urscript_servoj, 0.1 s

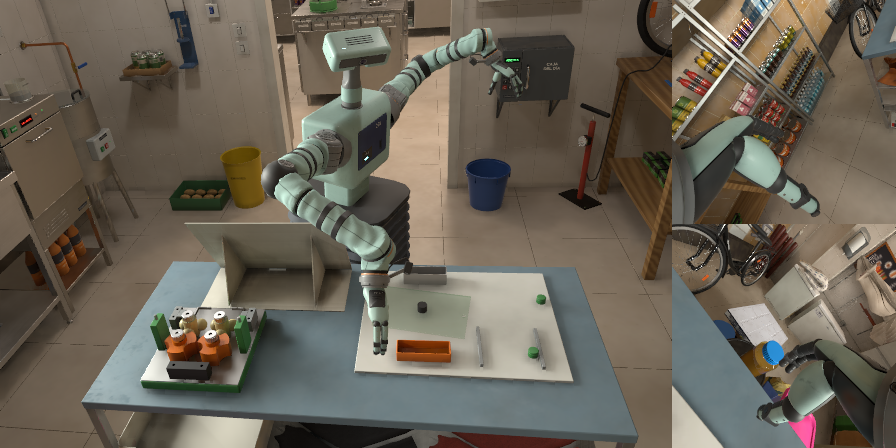R joints 85 99 -102 86 -133 68 -122, 451 -644 156, -6 -8 -99, 51 -86 4, 56, tips 13 5 104, 20 74 105, 5 74 105. L joints -30 92 62 111 124 -96 46, 362 473 328, 0 0 -100, -100 0 0, 81, tips 13 10 103, 18 -89 104, 3 -89 105. Torso joints 299. Base. Camera 897 -1398 1003, -49 70 -53, 85 53 -9
servoj([1.4846, 1.7309, -1.7723, 1.4943, -2.3182, 1.1853, -2.1355]) # right
rq_move(78) # right
set_thumb([0.013, 0.005, 0.104]) # right
set_index([0.020, 0.074, 0.105]) # right
set_middle([0.005, 0.074, 0.105]) # right
servoj([-0.5240, 1.6034, 1.0846, 1.9418, 2.1560, -1.6681, 0.8028]) # left
rq_move(0) # left
set_thumb([0.013, 0.010, 0.103]) # left
set_index([0.018, -0.089, 0.104]) # left
set_middle([0.003, -0.089, 0.105]) # left
set_torso([0.299])
set_base([0.000, 0.000, 0.0000])

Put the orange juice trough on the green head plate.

servoj([1.4838, 1.7390, -1.7723, 1.5008, -2.3176, 1.1811, -2.1337]) # right
rq_move(76) # right
servoj([-0.5254, 1.5966, 1.0950, 1.9505, 2.1589, -1.6777, 0.8102]) # left
set_base([0.028, 0.013, 0.0117])
